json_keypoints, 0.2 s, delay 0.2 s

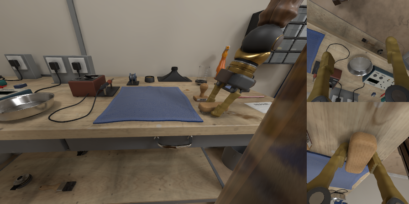R 203 -428 19, 24 24 -94, -71 71 0, 34. L 429 42 237, 0 0 -100, 0 100 0, 100. Camera 150 -68 193, 60 -66 -45, -74 -67 1
{"right": {"points": [174.0, -456.7, 132.3, 221.9, -447.0, 19.4, 183.5, -408.5, 19.5]}, "left": {"points": [428.9, 41.0, 357.3, 428.8, 101.5, 237.6, 428.7, -18.5, 237.0]}}

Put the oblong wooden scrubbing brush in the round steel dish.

{"right": {"points": [177.6, -457.7, 135.3, 215.5, -435.7, 23.1, 201.1, -421.3, 22.9]}, "left": {"points": [428.8, 41.2, 357.3, 428.8, 101.7, 237.5, 428.7, -18.3, 237.1]}}
